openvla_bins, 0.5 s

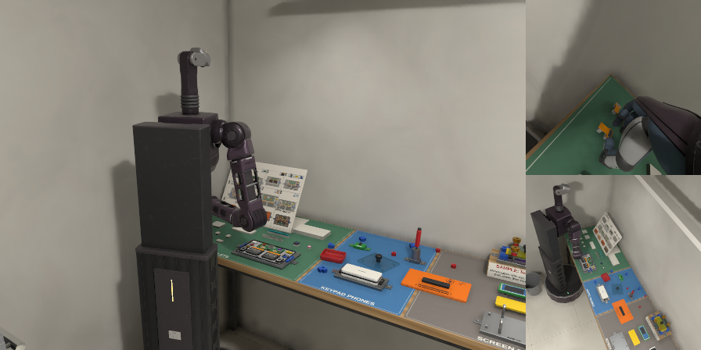R -312 271 1831, -3 96 29, -83 -19 53, 11, tips 14 23 90, 14 56 92, 5 36 63, -8 34 55, -18 33 50. Base. Camera 754, 1 -96 -27

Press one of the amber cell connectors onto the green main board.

128 129 129 128 128 128 2 128 129 128 128 123 128 128 128 128 128 128 128 128 128 128 128 128 128
